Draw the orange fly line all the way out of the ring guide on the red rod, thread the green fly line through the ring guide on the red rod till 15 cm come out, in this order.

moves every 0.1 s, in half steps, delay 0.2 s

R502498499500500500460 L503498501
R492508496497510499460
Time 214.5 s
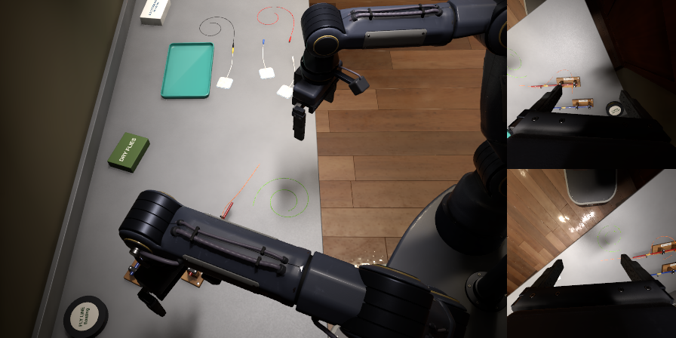C557 R521694406500600500443500418110e600638411 L458696319500600500443500418110e531640289

R478524492493524498460
R469532489489532499500 L502498499
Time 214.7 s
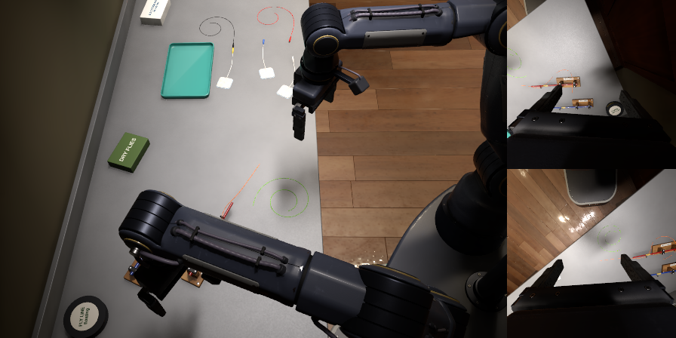C557 R521694406500600500442500418110e599638411 L458696319500600500443500418110e531640289

R468534487489534499460
R468534487489534499460 L504498499
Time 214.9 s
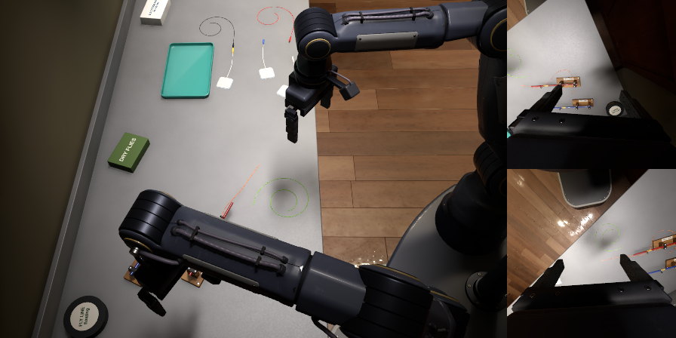C557 R518697405501600496434498425100e597639411 L458696319500600500443500418110e531640289

R466534486489534497460
R466534486489534497460
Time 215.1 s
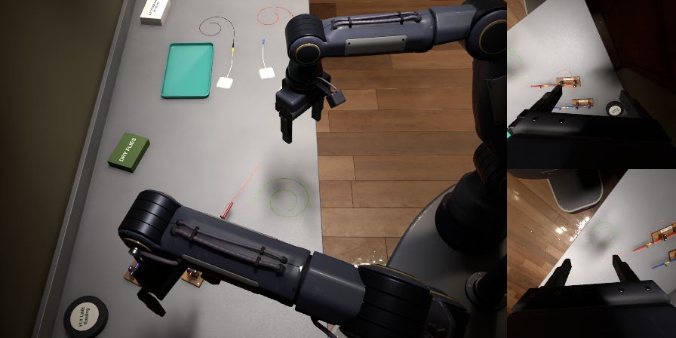C557 R514701403501600492425496434071e593640411 L458696319500600500443500418110e531640289

R466534488489534499470
R466532488489534499500
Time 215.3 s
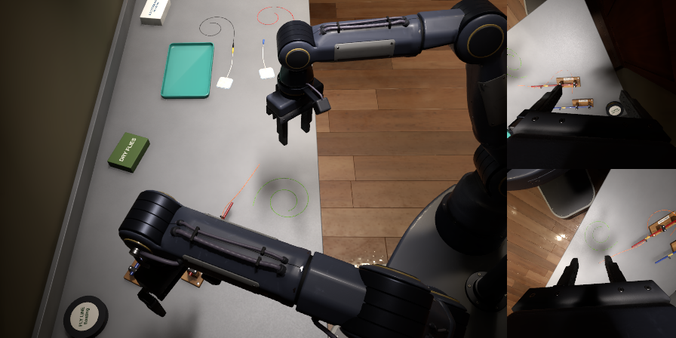C557 R510705402501599488417494445042e589642410 L458696319500600500443500418110e531640289

R466532488489534497500
R466532488489534499500
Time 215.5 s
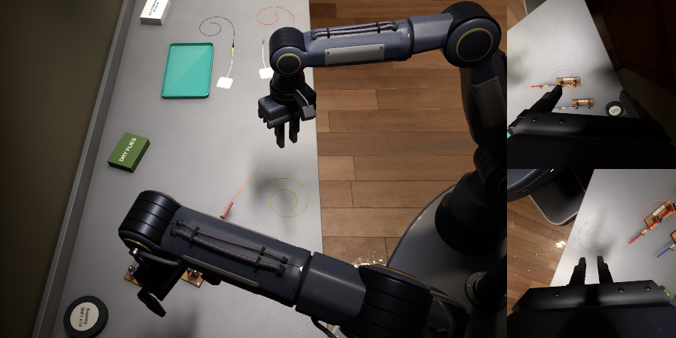C557 R506709400500599484410493457020e585644410 L458696319500600500443500418110e531640289

R466534488489534499500
R466532488489534499500
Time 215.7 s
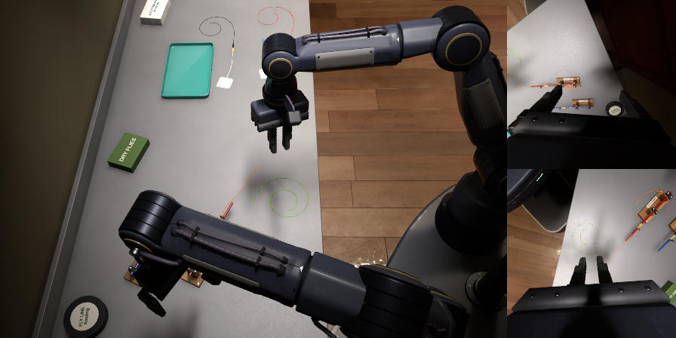C557 R502712399499598480405492469020e582646410 L458696319500600500443500418110e531640289

R465532489489534499500
R465532489489534499500
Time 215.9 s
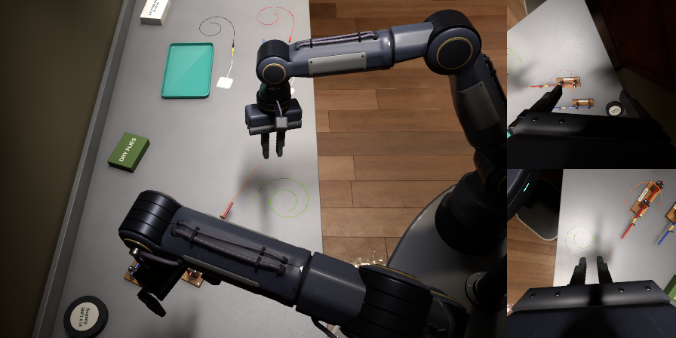C557 R498716398496597476402492482020e579648410 L458696319500600500443500418110e531640289

R466534488489534497500
R466532488489534497500
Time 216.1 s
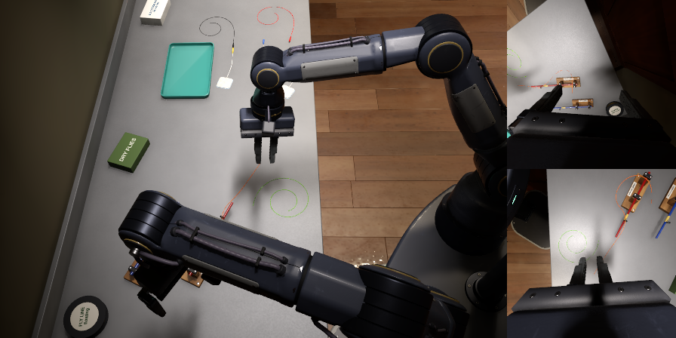C557 R494720396494596473400492495020e576650410 L458696319500600500443500418110e531640289

R465532489489534499500
R465532489489534499500
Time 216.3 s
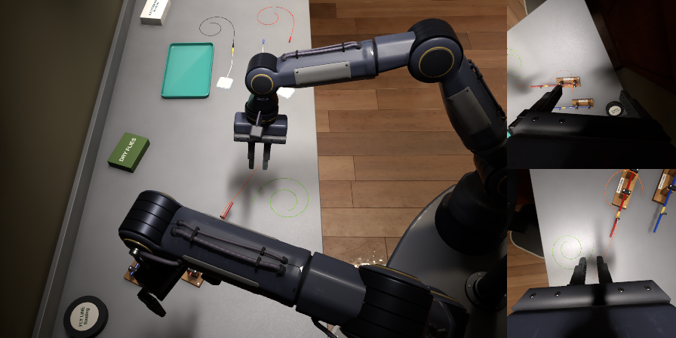C557 R489724395491595470401493509020e573652410 L458696319500600500443500418110e531640289

R465532489489534499500
R465530491489534499500
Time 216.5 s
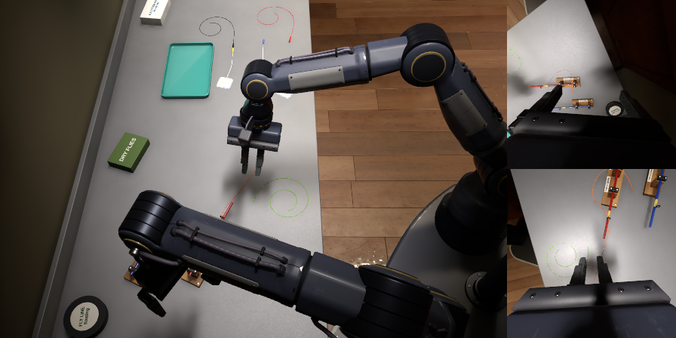C557 R485728394488594468403495522020e570654409 L458696319500600500443500418110e531640289

R465532491489534499500
R472526492491528499500
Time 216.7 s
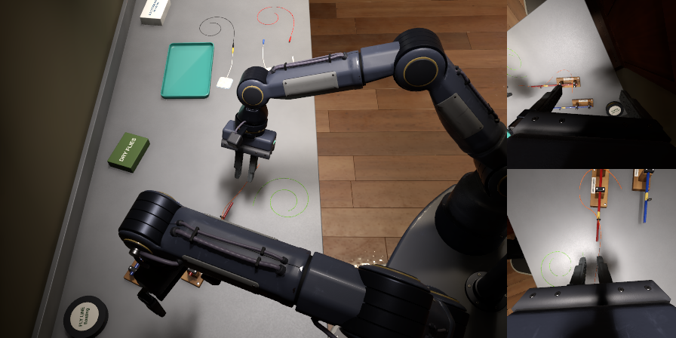C557 R481731392484593466406497535020e567657409 L458696319500600500443500418110e531640289

R483516493494518500500
R492506496498510501500
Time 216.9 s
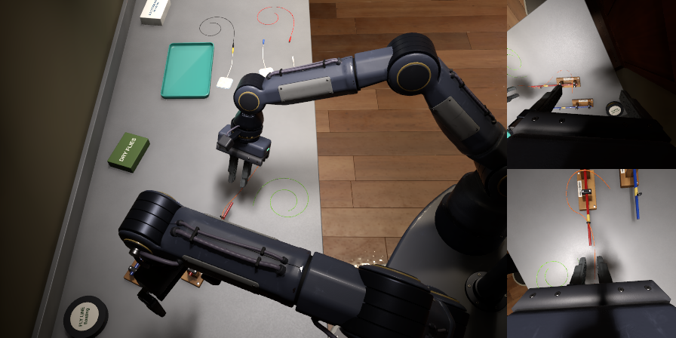C557 R477735391480591464411499546020e565659409 L458696319500600500443500418110e531640289

hold
hold
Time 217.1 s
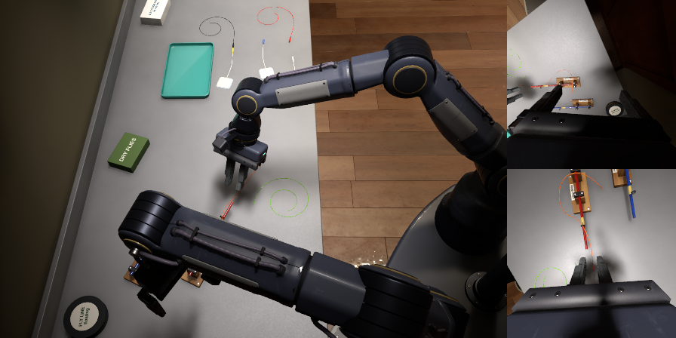C557 R475736391478591464414500551020e564660408 L458696319500600500443500418110e531640289

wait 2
R504498501
hold
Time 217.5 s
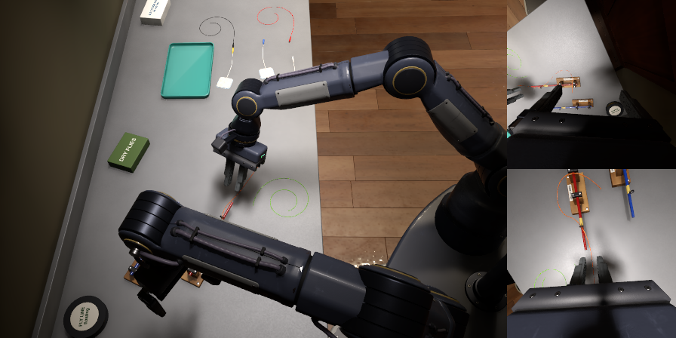C557 R475737391478591464415500552020e563660408 L458696319500600500443500418110e531640289

R504496501
hold
R504498501
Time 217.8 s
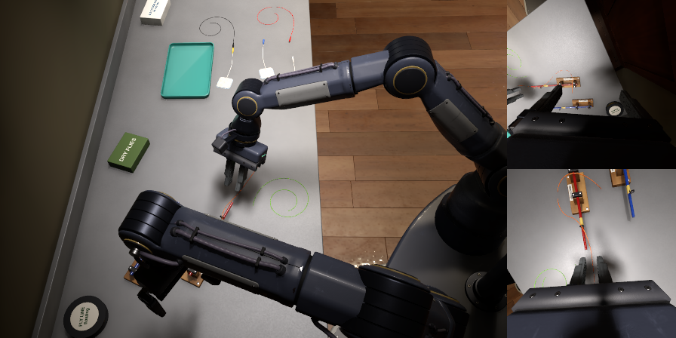C557 R475736391478591464415500552020e564660408 L458696319500600500443500418110e531640289

hold
R503504501
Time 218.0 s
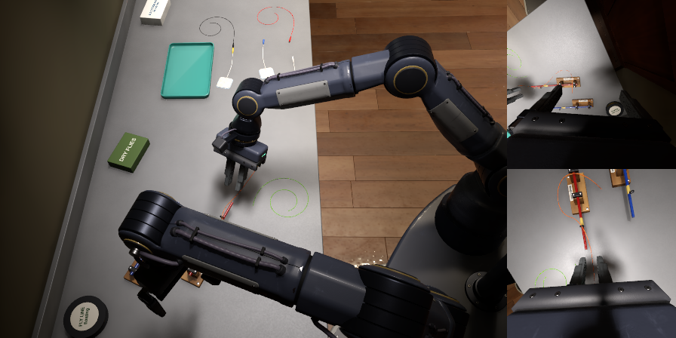C557 R475736391478591464415500552020e564660408 L458696319500600500443500418110e531640289

R504528501498498501500
R504552501498496501500
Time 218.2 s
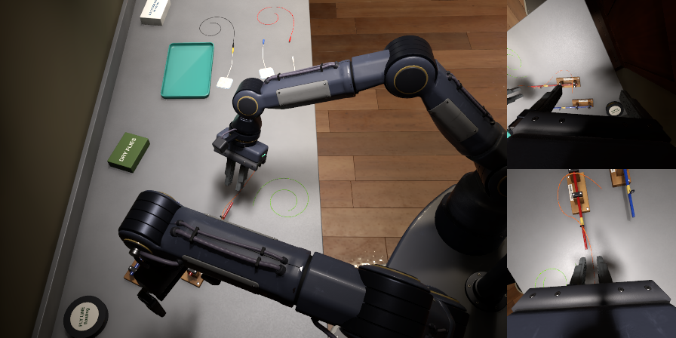C557 R475736391478591464415500552020e564660408 L458696319500600500443500418110e531640289

R504558501500496500500
R504550499500496500500
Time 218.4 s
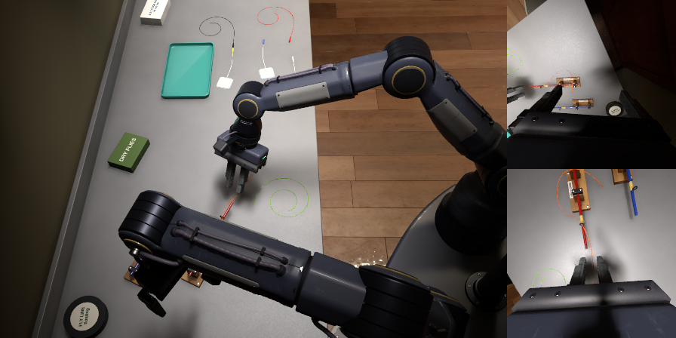C557 R476741391478591463414500551020e563661408 L458696319500600500443500418110e531640289

R504538499
R503522501
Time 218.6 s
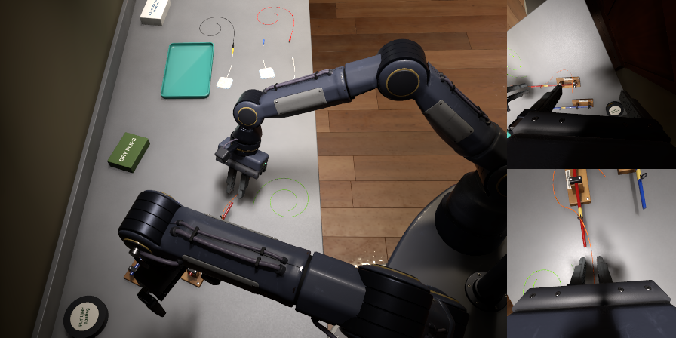C557 R476747391479591463413500550020e561663409 L458696319500600500443500418110e531640289

R503508501
hold
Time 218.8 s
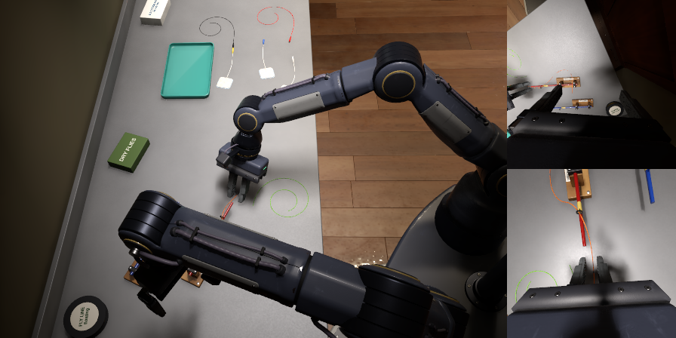C557 R476751391479591463413500549020e560665410 L458696319500600500443500418110e531640289

R503502501500500500480
hold
hold
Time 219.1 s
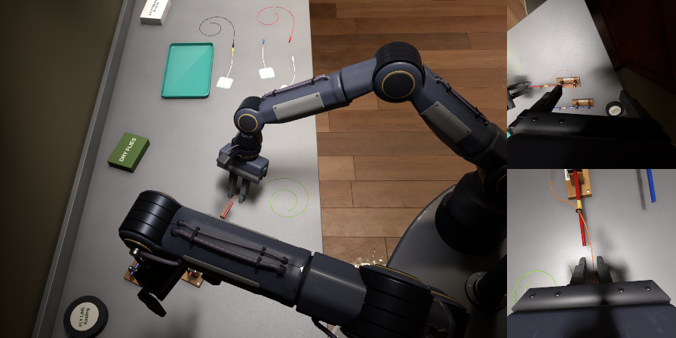C557 R476751391479590463413500549020e560666410 L458696319500600500443500418110e531640289

hold
hold
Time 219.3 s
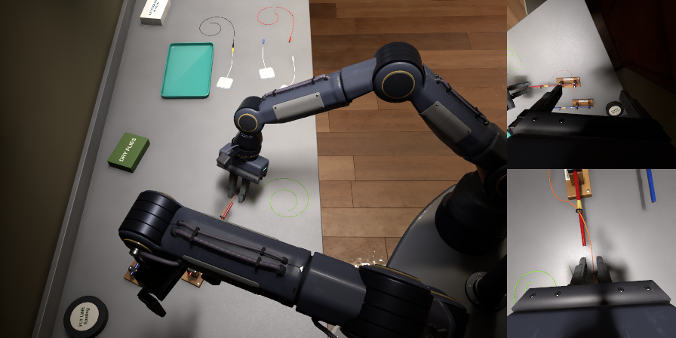C557 R476751391479590463413500549012e560666410 L458696319500600500443500418110e531640289

hold
R506480519500504500500 L513512527500516500460
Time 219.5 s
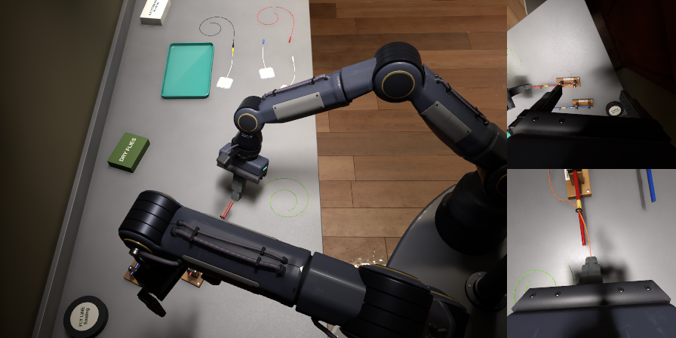C557 R476751391479590463413500549000e560666410 L458696319500600500443500418110e531640289

R509456539500506500500 L524528553500530500460
R511444553501508502500 L530532564500536500460
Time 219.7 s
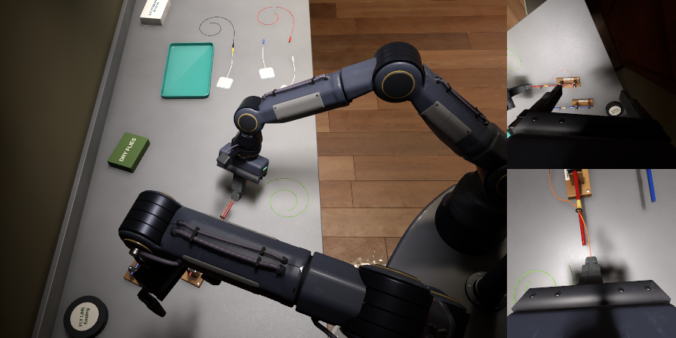C557 R476751391479590463413500549000e560666410 L458697319500600500442500419110e531640289

R513450557501508502500 L529530562501536502500
R515462569498508501500 L528530558501534502460
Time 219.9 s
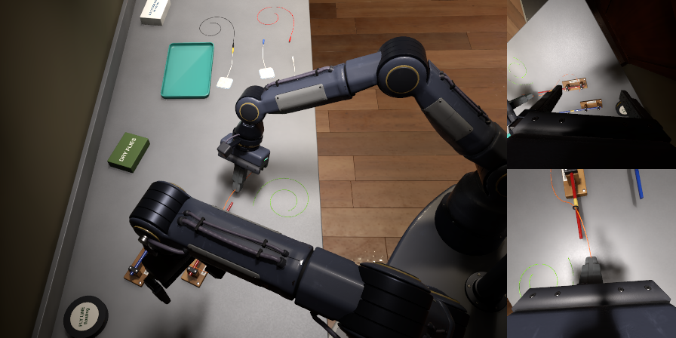C557 R477745396478590463414500552000e562664411 L461701326500600500432500427109e531640290

R516470585498510501500 L528532560500536500460
R516476594498510501500 L527532561500536500460
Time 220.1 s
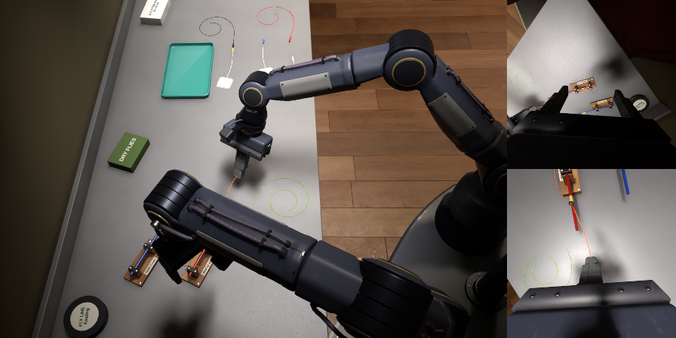C557 R478740403476590464416499554000e565661413 L464704333500600500422500437080e531640291

R516480594498508501500 L527530561500536500461
R520482597500510500500 L528532560500536500500
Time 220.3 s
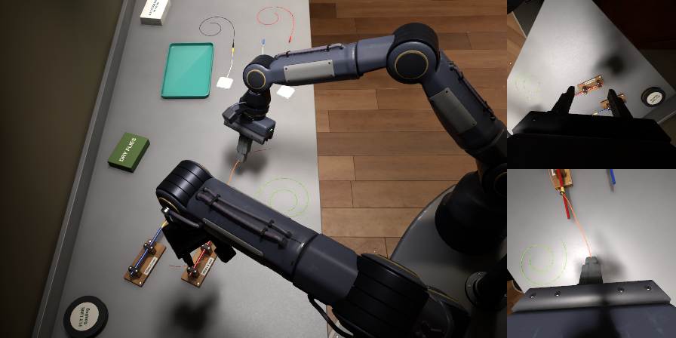C557 R480738413475590465418500558000e567661417 L467708339500600500414500448056e530640292

R520484597501510502500 L528532560502534499500
R520482597499510503500 L528532558502534499500
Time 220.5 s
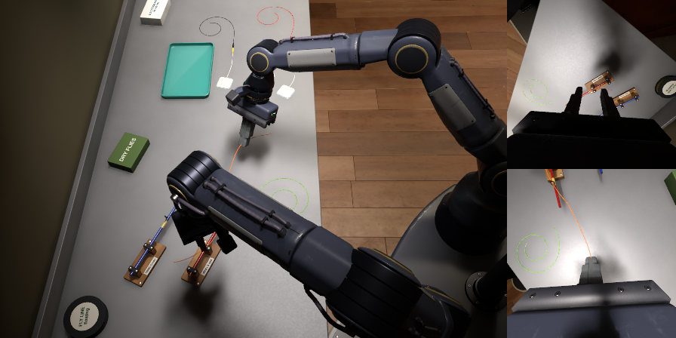C557 R481736423474590465420500560000e569661421 L469712346500600500408500461027e528640294

R519484595498510501500 L526530559500536500500
R518484597500510500500 L527532561500536500500
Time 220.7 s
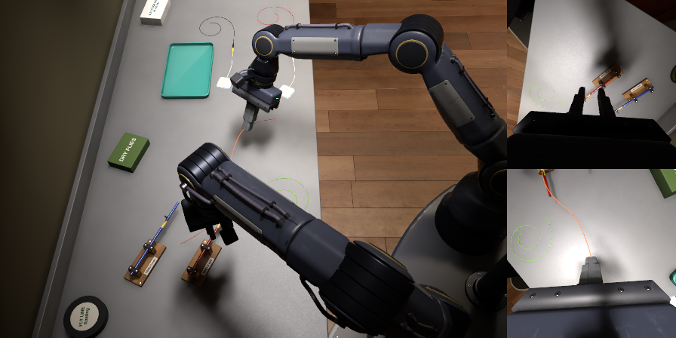C557 R483734434471590466423499563000e571662425 L472715352500600500404500473024e526641297

R517484595500510500500 L526532559500534500500
R517482595499510503500 L528532558501536502500
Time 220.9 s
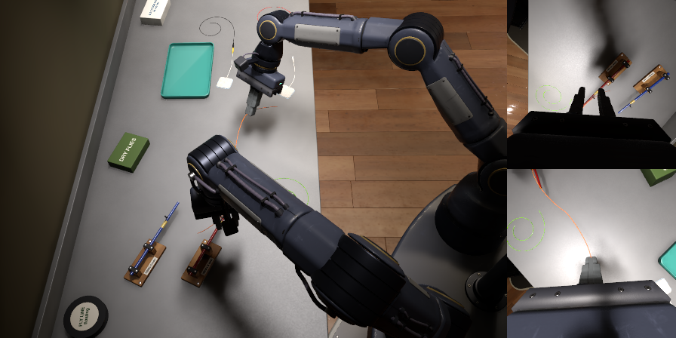C557 R485732445470589466425500566000e572664429 L475719359500600500401500487024e524642300

R518486591499510503500 L528532558501536502500
R509500565500508500500 L527532561502536499500
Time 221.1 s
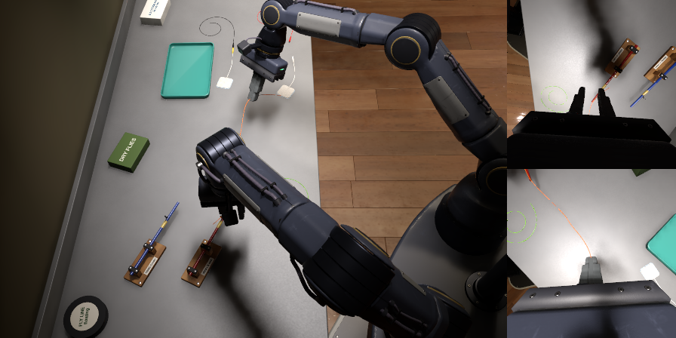C557 R487730456469589467428500569000e572668433 L478723366500600500400500500024e522643303

R497516535500508500500 L526532559502536499500
R484532497500508500500 L525530557500534500500
